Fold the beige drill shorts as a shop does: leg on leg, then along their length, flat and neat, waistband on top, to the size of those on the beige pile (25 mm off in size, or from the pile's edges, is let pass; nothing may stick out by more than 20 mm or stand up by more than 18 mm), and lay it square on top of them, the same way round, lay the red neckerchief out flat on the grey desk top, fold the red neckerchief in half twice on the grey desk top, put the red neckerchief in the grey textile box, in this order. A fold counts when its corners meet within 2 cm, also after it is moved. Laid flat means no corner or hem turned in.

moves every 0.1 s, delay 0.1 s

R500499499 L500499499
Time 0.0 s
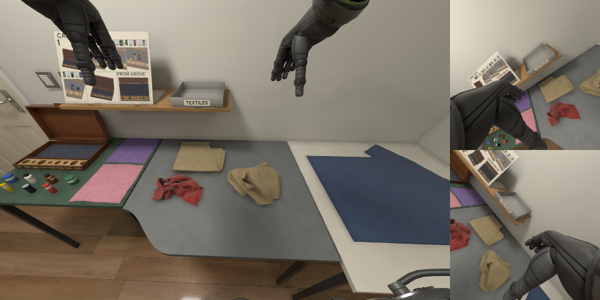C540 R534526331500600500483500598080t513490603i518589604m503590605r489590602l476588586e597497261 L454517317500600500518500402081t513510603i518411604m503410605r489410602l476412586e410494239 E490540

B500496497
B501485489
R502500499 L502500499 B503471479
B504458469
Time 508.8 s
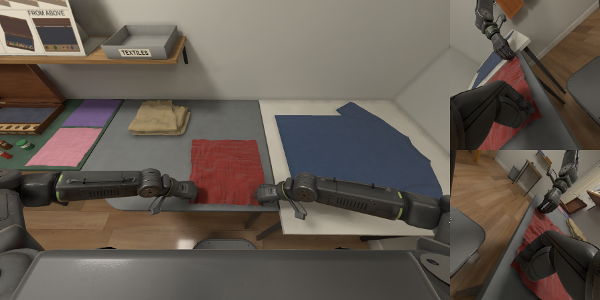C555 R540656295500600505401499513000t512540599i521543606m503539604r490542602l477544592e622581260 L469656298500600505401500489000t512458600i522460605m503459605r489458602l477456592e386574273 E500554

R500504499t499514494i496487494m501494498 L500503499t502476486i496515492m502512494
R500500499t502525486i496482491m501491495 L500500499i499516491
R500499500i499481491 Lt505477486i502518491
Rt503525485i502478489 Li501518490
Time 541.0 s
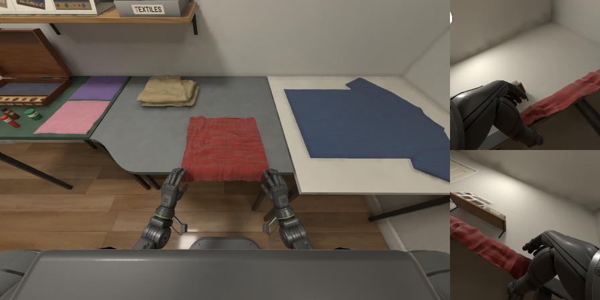C554 R542638313466534588500407536064t512500605i517576608m503578605r489579602l476580590e575619202 L464636313535534587500593464067t512500604i518421605m503421605r489421602l477420590e423617204 E500554

R501500506i500504498 L500500506
Ri500504498
Ri500504498
Ri501504498
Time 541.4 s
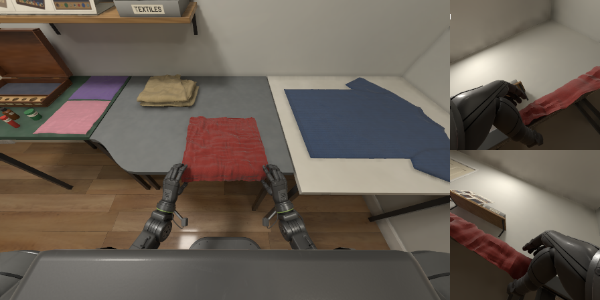C554 R542638316466534588500407536064t512500605i517576608m503578605r489579602l476580590e575619203 L464636316535534587500593464067t512500604i518421605m503421605r489421602l477420590e423618205 E500554

R500499500t500503500i501507498m500495501r500495500l501496501 Lt501496500i500506500m501505500r500504500l500504501
R500498499t500509500i500502498m500489501r500489500l501491502 L500499499t501490500i500512500m501510500r500509500l500509502
R500497499t500511500i500499498m500488500r500487500l500490501 L500498499t500488500i500514500m500512500r500511500l500510501
R500496498t500510500i500497498m500489500r500488500 L500497499t500489500i500508500m500512500r500511500
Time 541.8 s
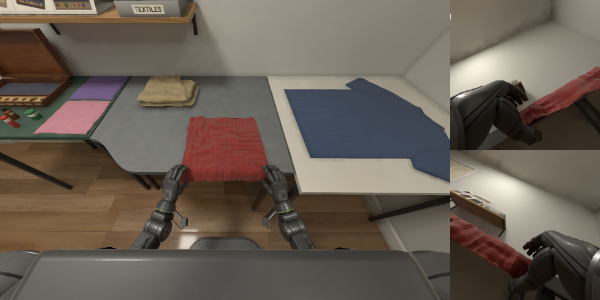C554 R542637316466534588500407536055t512506605i517578607m503571606r489571602l477573592e575619203 L464636316535534587500593464052t513494605i518430605m504428605r489428602l477427592e423618205 E500554

R500496498t500509500i500493499m500494500r500495500l500495500 L500497498t500491500i500505500m500505500r500505500l500505500
R500496498t500503500i500490500m500496500r500497500l500495500 L500497498t500497500i500503500m500505500r500505500l500505500
R500495498t500502500i500489500 L500497498t500497500
R500495498t500503499i500500499m500497499r500497500l500496500 L500496498t500495499i500503500m500502500r500507500l500506500
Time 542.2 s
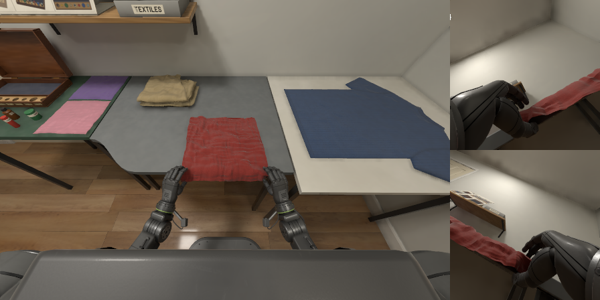C554 R542636315466534588500407536038t512514605i517568606m503562606r489563602l477565592e576619202 L464635315535534587500593464035t513485605i518437605m503437605r489436603l477435592e423617204 E500554

R500495498t501514497i500497499m500494498r500496500l500496500 L500496498t500499500i500500501r500501500l499501500
R500495498t500502500i500496500m500501500r501500500l500500501 L500496499t500496499i500502500m500501500r500503500l499503500
R500495498t501505499i500494500m500499500r500497500l500496500 L500497499t500501500i500499500m500500501r500498500l500498500
R500495499t500506499i500494500m500498500r500496500l500495500 L500497499m500500501
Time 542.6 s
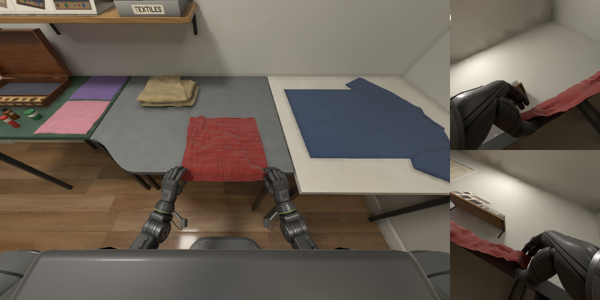C554 R542634314466534588500407536027t513521604i517562605m503560605r490560602l477562592e576618201 L464633315535534587500593464030t513481604i517439605m503439605r489440603l477438592e423617204 E500554

R500496499t500505499r500495500 L500497498i500499500m500499500
R500496499t500501500i500498500r500496500l500497500 L500497498m500500499
R500496498t500498501m500498500r500497500l500497500 L500497499
Rt500493502i500501501m500503501r500502500l500503500
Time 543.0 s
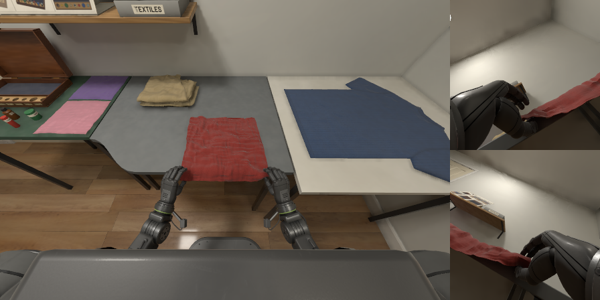C554 R542633314466534588500407536019t513526603i517559605m503557604r490555602l477557592e576618200 L464633314535534587500593464032t513483604i518438605m503438605r489438603l477436592e423616203 E500554

Rt500492501i500503500m500505501r500508500l500508500
hold
Rm500503500
Rr500501500
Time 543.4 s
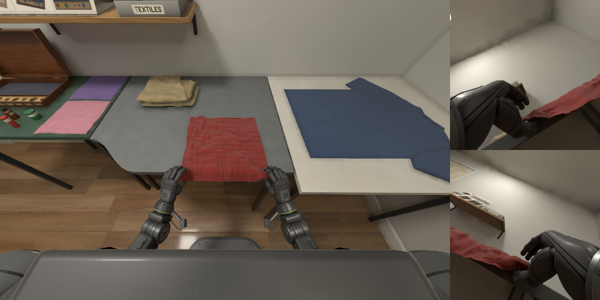C554 R542632314466534588500407536030t513518604i517561605m503561605r490562602l477563592e576617200 L464632314535534587500593464032t513483604i518438605m503438605r489438603l477436592e423616203 E500554

hold
Rt500503500i500498500m500497500r500497500l500498500 Lt500498500i500503500m500502500r500504500l500503500
Rt500505500i500496500m500495500r500495500l500496500 Lt500496500i500505500m500504500r500506500l500505500
Rm500495500r500495500l500496500 Lt500496500i500505500m500504500r500506500l500505500
Rt500504500i500496500m500495500r500495500l500495500 Lt500496500i500505500m500504500r500506500l500505500
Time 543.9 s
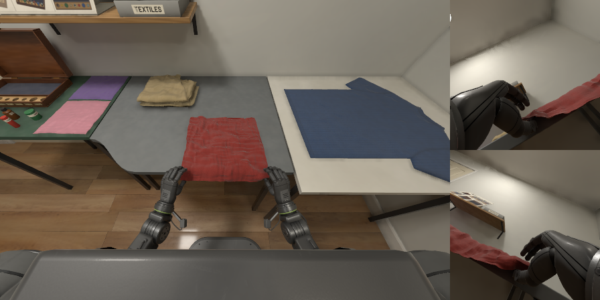C554 R542632314466534588500407536025t513521604i517559605m503558605r490558602l476561592e576617200 L464632314535534587500593464026t513480604i517442605m503441605r489443603l477440592e423616203 E500554

Rt500503500i500496500m500495500r500495500l500495500 Lt500497500i500505500m500504500r500506500l500505500
Rt500503500i500496500m500495500r500495500l501495500 Lt500497500i500505500m500504500r500506499l500505500
Rt500503500i500496500m500495500r500495500l501494500 Lt500497500i500505500m500504500r500506499l500505500
Rt500503500i500496500m500495500r500495500l500494500 Lt500496500i500505500m500504500r500506500l500505500
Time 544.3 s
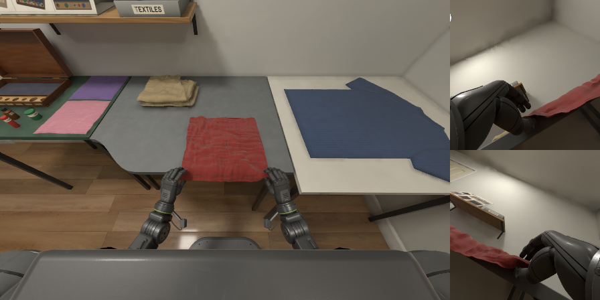C554 R542632314466534588500407536016t513524604i517554605m503552605r490552602l477555592e576617200 L464632314535534587500593464017t513477604i517448605m503446605r489450602l477446592e423616203 E500554

Rt500504500i500496500m500495500r500495500l500494500 Lt500496500i500505500m500504500r500505500l500505500
Rt500504500i500496500m500495500r500495500l500494500 Lt500496500i500506500m500504500r500505500l500505500
Rt500504500i500496500m500495500r500495500l500494500 Lt500496500i500506500m500504500r500506500l500505500
Rt499504500i500496500m500494500r500495500l500494500 Lt500496500i500506499m500504500r500505500l500505500
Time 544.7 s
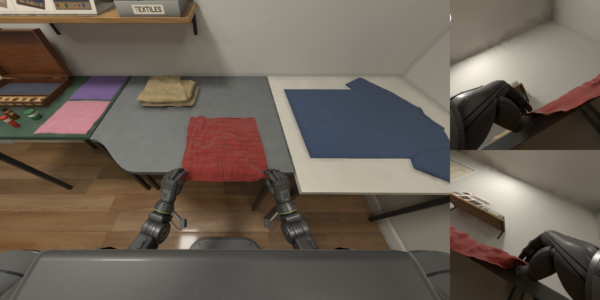C554 R542632314466534588500407536006t513529604i517549605m503546606r490546602l477547592e576617200 L464632314535534587500593464007t513472604i518454606m503451605r489457602l477452592e423616203 E500554

Rt499504500i500495500m500494500r500495500l500494500 Lt500496500i500506498m500505500r501504500l500505500
Rt500504500i500495500m500494499r500495500 Lt500496500i500505498m500505500l500505500
Rt500505500i500495500r500496500 Lt500495500i500504499m500505500l500504500
Rt500507500i500494499m500497499 Lt500494500m500505500
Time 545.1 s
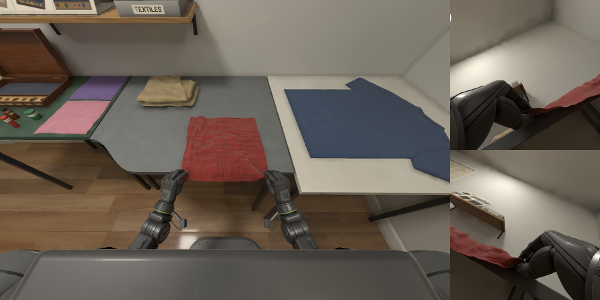C554 R542632314466534588500407536000t512531605i518545606m503540606r489539603l476541592e576617200 L464632314535534587500593464000t513469605i518458605m503457605r490461602l477459592e423616203 E500554

Rt500506499i500493498 Lt500492500m500505500
Rt501512496i499493498m501495498 Li499502499m500501499
Rt502521492i499489496m501493497 Lt501486495i499507497m500504498
Rt503527488i498486494m501492495 Lt502476492i498512495m501507497
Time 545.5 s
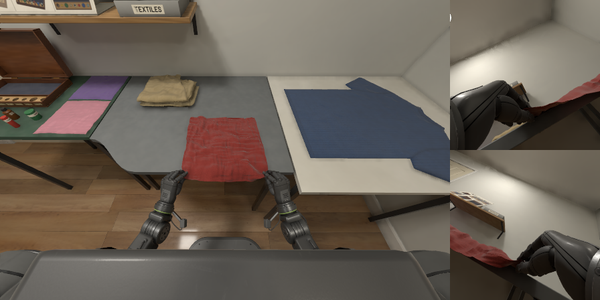C554 R542632314466534588500407536000t512532606i518543606m503540607r489538602l476540592e576617200 L464632314535534587500593464000t512468606i518458605m503459606r490462602l477460592e423616203 E500554

Rm501492495 Lt503471488i498515493m501509496
hold
hold
hold
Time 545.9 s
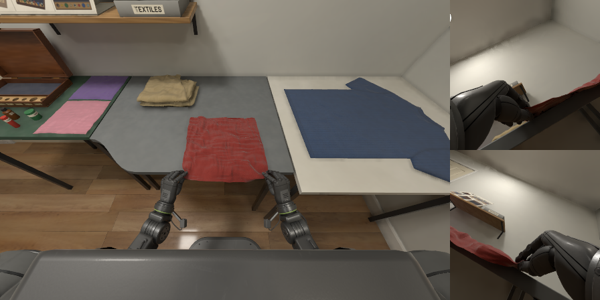C554 R542632314466534588500407536000t511535605i521541605m501541606r489538602l476540592e576617200 L464632314535534587500593464000t512465606i518458606m503461606r490462602l477460592e423616203 E500554

hold
hold
hold
hold
hold
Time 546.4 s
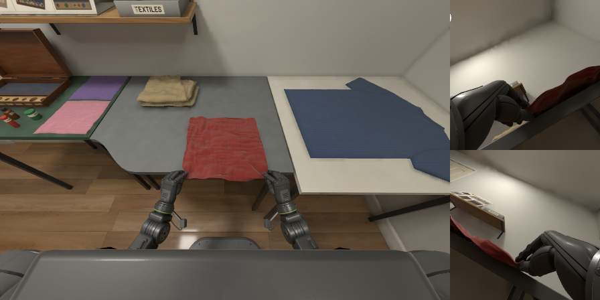C554 R542632314466534588500407536000t511535605i521541605m501541606r489538602l476540592e576617200 L464632314535534587500593464000t511465606i518459605m503460606r490462602l477460592e423616203 E500554

hold
hold
hold
hold
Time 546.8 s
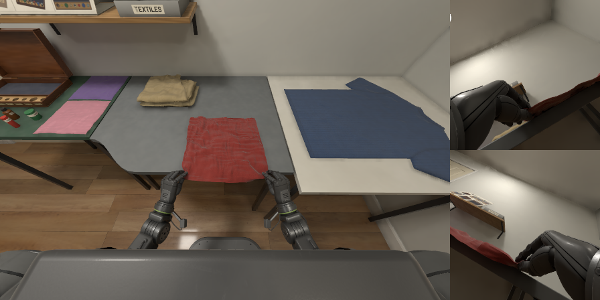C554 R542632314466534588500407536000t511535605i521541605m501541606r489538602l476540592e576617200 L464632314535534587500593464000t511464605i518459605m503460606r490462602l477460592e423616203 E500554

hold
hold
hold
hold
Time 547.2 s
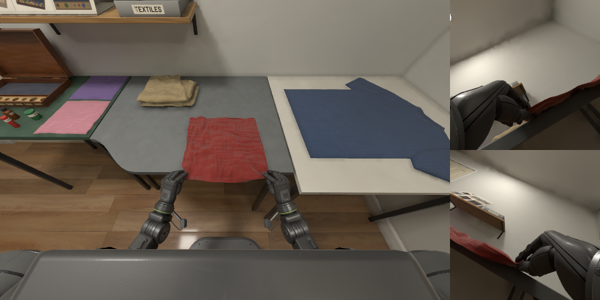C554 R542632314466534588500407536000t511535605i521541605m501541606r489538602l476540592e576617200 L464632314535534587500593464000t510464605i518459605m503460606r490462602l477460592e423616203 E500554

hold
hold
hold
hold
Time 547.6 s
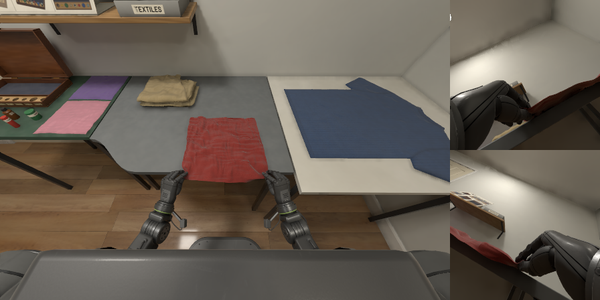C554 R542632314466534588500407536000t511535605i521541605m501541606r489538602l476540592e576617200 L464632314535534587500593464000t510464605i518459605m503459606r490462602l477460592e423616203 E500554

hold
hold
hold
hold
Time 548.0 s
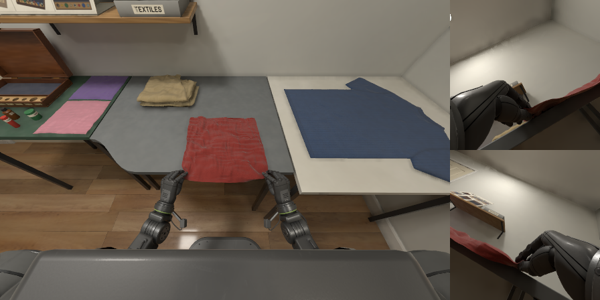C554 R542632314466534588500407536000t511535605i521541605m501541606r489538602l476540592e576617200 L464632314535534587500593464000t510464605i518459605m503459606r490462602l477460592e423616203 E500554

hold
hold
hold
hold
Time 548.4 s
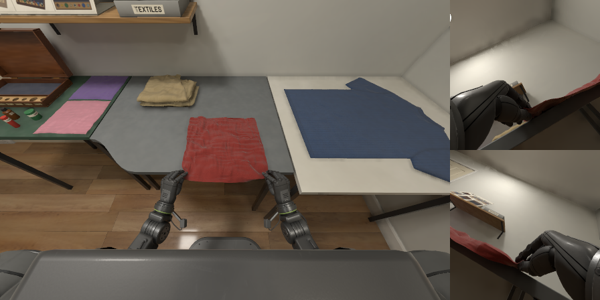C554 R542632314466534588500407536000t511535605i521541605m501541606r489538602l476540592e576617200 L464632314535534587500593464000t510464605i518459605m503459606r490462602l477460592e423616203 E500554

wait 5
R500492502499500500500 L500492502499500500500
R500485505497500500500 L501485505497500500500
R500479508496500500500 L501480507496500500500
R500479510495500500500 L501479509495500500500
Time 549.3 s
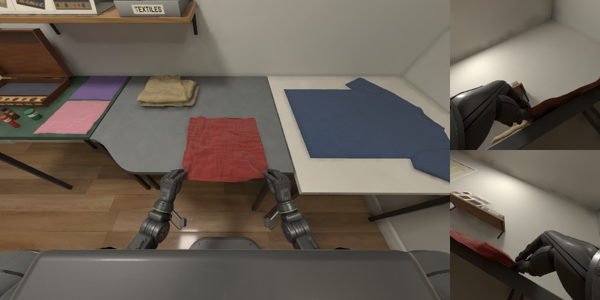C554 R542630314466535587500407537000t511535605i521541605m501541606r489538602l476540592e576617200 L464630315535535587500593463000t510464605i518459605m503459606r490462602l477460592e423616202 E500554

R499479512494500500500 L500478512494500500500
R499479515494500500500 L500479515493500500500
R499479518493500500500t504523490 L500479519493500500500
R500480521492500500500 L500480521493500500500
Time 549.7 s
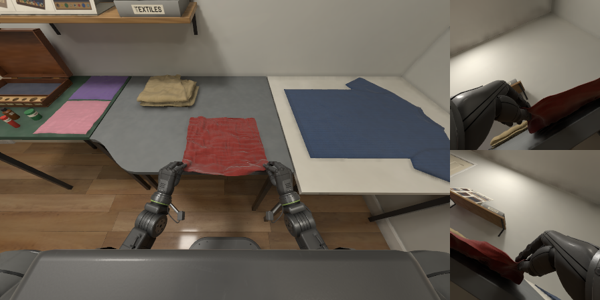C554 R542622319466542584500411545000t511535605i521541605m501541606r489538602l476540592e577618203 L465622320535542584500589455000t510463605i518459605m503459607r490462602l477460592e425618204 E500554

R500480524491500500500 L499480524492500500500
R500480526491500500500 L499481526491500500500
R499480527490500500500 L499480527490500500500
R499480527490500500500 L500480527489500500500
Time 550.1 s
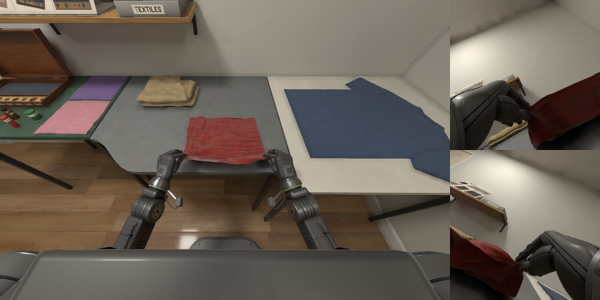C554 R541616327466550580500415553000t511535605i521541605m501541606r489538602l477540592e578621209 L464616327535549580500585447000t510463605i518459605m503459607r490462602l477460592e428621209 E500554

R499480527489501500500 L500479528488500500500
R499479528488501500500 L500479528488500500500e511512544
R499479530487500500500 L499479529487500500500e502509551
R498480531486500500500 L498481531486499500500e499505555
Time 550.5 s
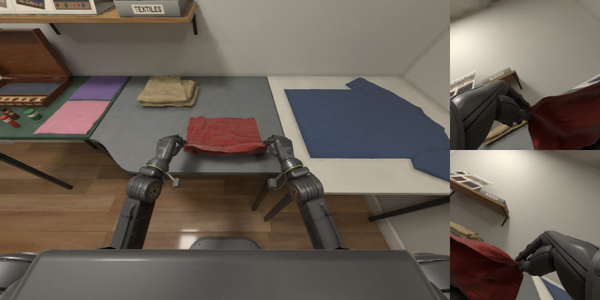C554 R541610336466560572500423564000t511535605i521541605m501541607r489538602l477540592e578625223 L465610337535560572499577436000t510463605i518459605m503459607r490462602l477460592e433626222 E500554

R498484531486500500500 L498484532486499500500e500502557
R498488531486500500500 L499487532486500500500e502498556
R499493531486500500500 L499493531486500500500
R499498531485500500500 L499499531486500500500
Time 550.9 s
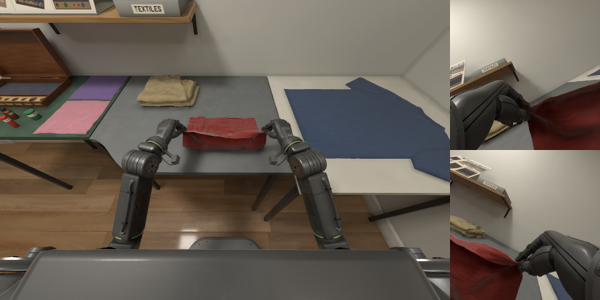C555 R540604347466572561500435576000t511535605i521541605m501541607r489538602l477540592e578626242 L464604348535572561500565424000t510463605i518459605m503459607r490462602l477460592e433627242 E500554

R498505531485500500500 L499505531486500501500
R498509531486500500500 L499509531486500500500
R498512530487500500500 L499512530486500500500
R498514529488500500500 L499514529487500500500
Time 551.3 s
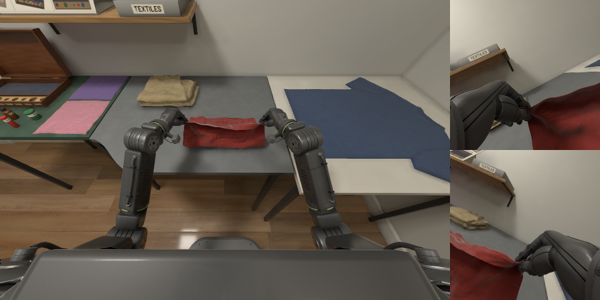C555 R540606358466581547500450587000t511536605i521541605m501541607r489538602l477540592e577623258 L464606358535581547499550414000t510463605i518459605m503458607r490462602l477460592e433625258 E500554

R499515527489500500500 L499515527488500500500
R499516526490500500500 L499515526490500500500
R499516524491500500500 L500516524491500500500
R499517522492501499500 L500517522492500501500e498488521
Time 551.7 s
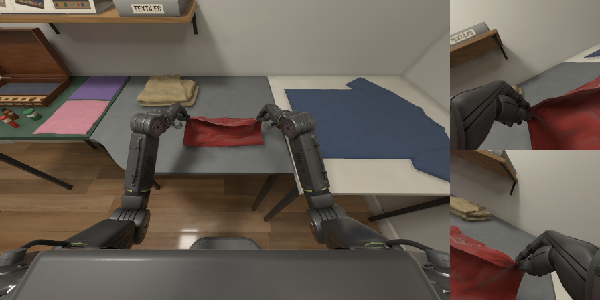C555 R539613369465588533500465594000t511536605i521541605m501541607r489538602l477540592e575618271 L464612369535588533499535406000t510463605i518459605m503458607r490462602l477460592e435619271 E500554

R499517521492501499500 L499517521492499501500e492487520
R499517520492500500500 L498517520493499500500e493487520
R499516519492500500500 L498516519493500500500
R499515518492500500500 L499516518492500500500
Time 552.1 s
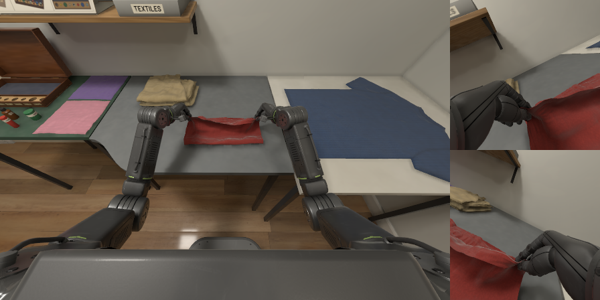C555 R539619376466591524500475597000t511536605i521541605m501541607r489538602l477540592e572614278 L464619377535591524500526403000t510463605i518459605m503458607r490462602l477460592e433615277 E500554

R500515517492500500500 L500514517492500500500
R500513515493500500500 L500513515492500500500
R500509510 L500509509
R500503504498500500500
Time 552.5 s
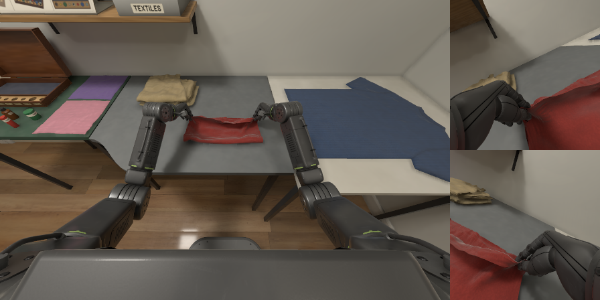C555 R539624382466593516500483599000t511536605i521541605m501541607r489538602l476540592e571611282 L463624382535592516499517401000t510463605i518459605m503458607r490462602l477460592e434612282 E500554

L500500500
hold
hold
hold
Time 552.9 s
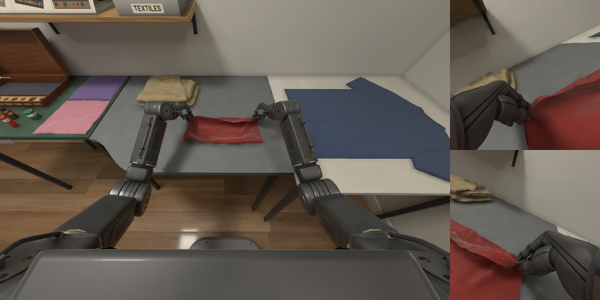C555 R539625383466593514500485599000t511536605i521541605m501541607r489538602l477540592e570610284 L463625383535593514499515401000t510463605i518459605m503458607r490462602l477460592e434611284 E500554

hold
R500499498
L500498498
R500499498
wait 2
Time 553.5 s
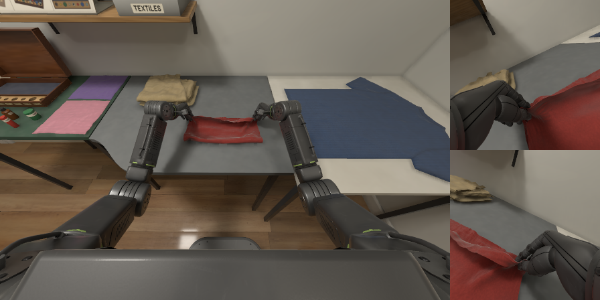C555 R539625383466593514500485599000t511536605i521541605m501541607r489538602l477540592e570610283 L463625383535593514499515401000t510463605i518459605m503458607r490462602l477460592e434611283 E500554

hold
R500499497 L500500497 B501500500
R500499495 L500500495 B503500500
R500500493 L500500492 B506500500
R500500490 L500499490 B509500500
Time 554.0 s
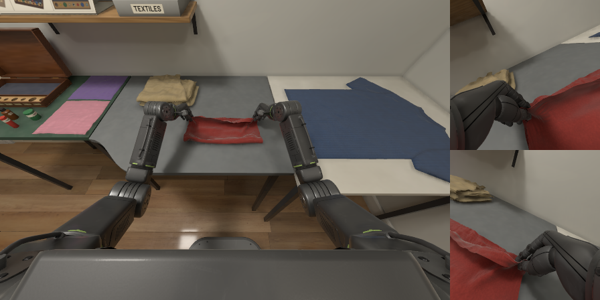C555 R539625382466593514500485599000t511536605i521541605m501541607r489538602l477540592e570611283 L463625382534593514499515401000t510463605i518459605m503458607r490462602l477460592e434611283 E500554

R499500488 L500499488 B511500500
R500499485 L500500485 B512500500
R500499483 L500499483 B514500500
R500498482 L499499481 B515500500
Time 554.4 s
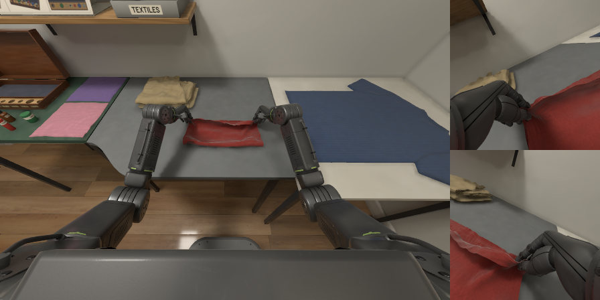C555 R539625377466593514500485599000t511536605i521541605m501541607r489538602l477540592e572614279 L463625377534593514499515401000t510463605i518459605m503458607r490462602l477460592e433614279 E500554

R500500481 L499499482 B515500500
R499500481 L500500481499500500500 B515500500
R499499480 L500499480 B515500500
R500499481 L500499481 B515500500
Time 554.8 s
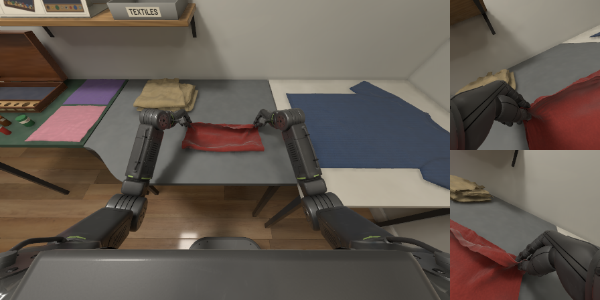C555 R538625370466593514500485599000t511536605i521541605m501541607r489538602l477540592e573616274 L463625371534593514500515401000t510463605i518459605m503458607r490462602l477460592e431617274 E500554

R500499483 L500500482 B514500500
R500499485 L500499484 B512500500
R500499487 L500499486 B510500500
R500499488 L499499488 B508500500
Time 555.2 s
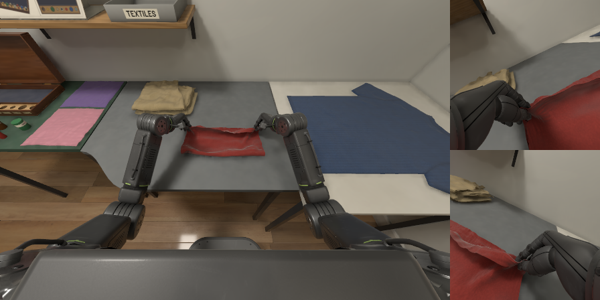C555 R538625365466593514500485599000t511536605i521541605m501541607r489538602l477540592e574618270 L463625365534593514500515401000t510463605i518459605m503458607r490462602l477460592e430618270 E500554

R500499491 L500499491 B506500500
R499500494 L500499495 B504500500
hold
L500500498
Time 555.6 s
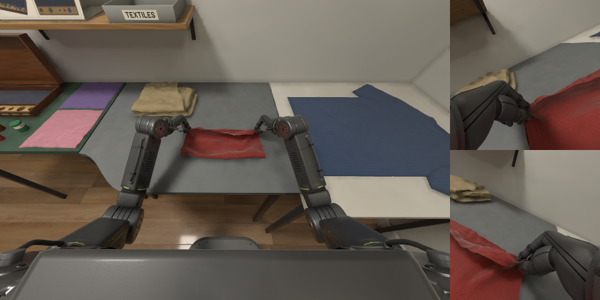C555 R538625363466593514500485599000t511536605i521541605m501541607r489538602l477540592e575619268 L463625363534593514499515401000t510463605i518459605m503458607r490462602l477460592e430619268 E500554

hold
R500499499
hold
hold
R500500501495500500500 L500500501495500500500e494494509
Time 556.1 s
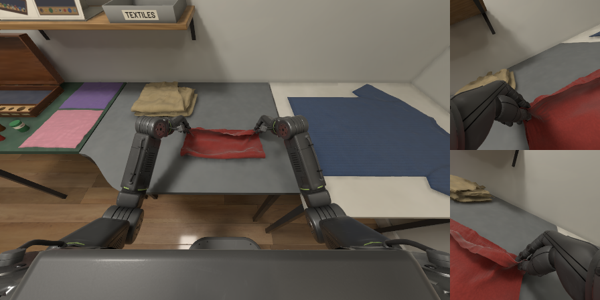C555 R538625363466593514500485599000t511536605i521541605m501541607r489538602l477540592e575619268 L463625363534593513499515401000t510463605i518459605m503458607r490462602l477460592e430619268 E500554

R501501503490500500500e505490517 L500501503490500500500e489487518
R501502505485500500500e510483524 L500502506486500500500e485481525
R502503506483500500500e513478527 L500503507483500500500e487477528
R501503505482500500500e512475529 L501503506482500500500e489475530
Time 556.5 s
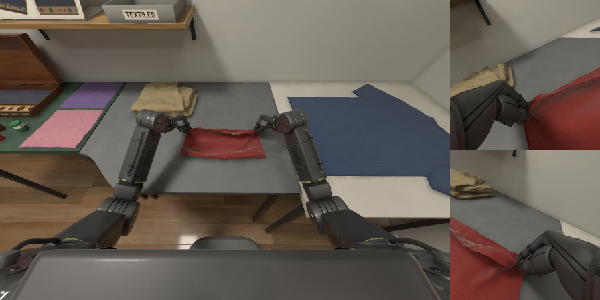C555 R538626364465594500500500600000t511536605i521541605m501541607r489538602l477540592e577614275 L463626364534594500499500400000t510463605i518459605m503458607r490462602l477460592e425614275 E500554

R501502505481500500500e519468531 L501502506481500500500e484468532
R501502505480500499500e523460533 L500502506480500500500t505477490e479461533
R502503506480500499500e522456534 L499502506480500500500e479456533
R502503505480500500500e515457531 L499503505480500500500e485457531
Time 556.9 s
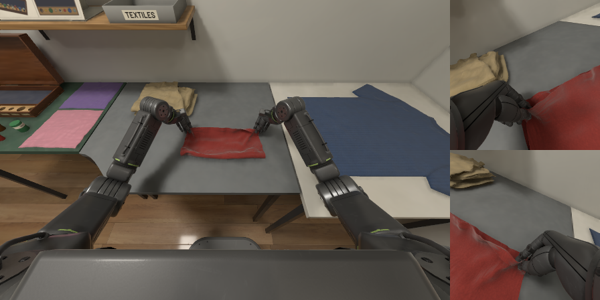C555 R538628365466591477500524597000t511536605i521541605m501541607r489538602l477540592e584602286 L464628366534591477499476403000t510462605i518458605m503458607r490462602l477460592e419602286 E500554

R502503505481501500500e508460529 L498503505482500500500e492459529
R502502504483501500500e502464526 L498502504483500500500e499463525
R501501503486501500500e497469522 L499501503485500500500e503468522
R501500502491500500500 L499500501
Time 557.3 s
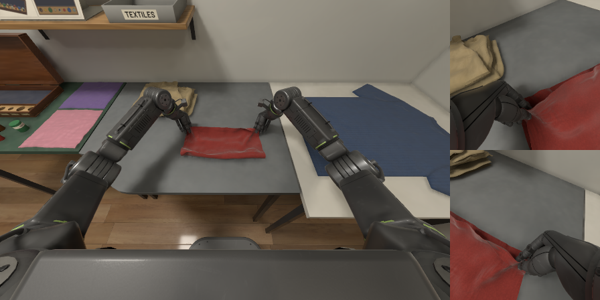C555 R539628366466585460501543590000t511536604i521541605m501541607r489538602l477540592e587591293 L463628367534585460499457410000t510462605i518458605m503458607r490462602l477460592e417591293 E500554

L500499500496499500500
L500499499
L500499499500500500500
hold
hold
